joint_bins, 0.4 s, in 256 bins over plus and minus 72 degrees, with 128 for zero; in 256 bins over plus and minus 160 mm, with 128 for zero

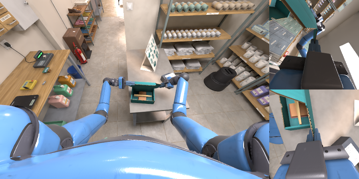R joints 14 24 81 37 -100 -98, 601 -212 152, 18 57 -80, 98 -3 21, 6. L joints 6 21 70 90 -97 33, 552 41 238, -2 -100 0, 54 -1 84, 2. Torso joints 736. Base. Camera 98 4 849, 54 3 -84, 6 -100 0

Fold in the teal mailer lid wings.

128 128 129 128 128 128 0 128 128 118 126 128 51 0 128 128 128 128
